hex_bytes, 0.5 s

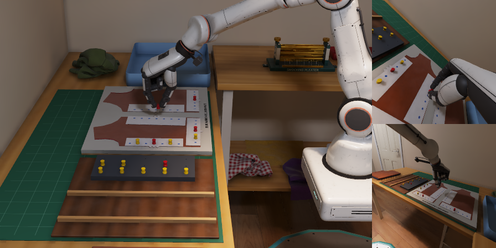R -85 693 1507, -3 99 11, -100 -3 0, 0, tips 21 53 176, 23 80 178, 10 64 89, -15 61 79, -31 60 72. Base. Camera 785, 0 46 89, 100 -1 0

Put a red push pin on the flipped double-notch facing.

70F84A975800800800FFD7F87D68127F882680D800800800800800800800800800800800800
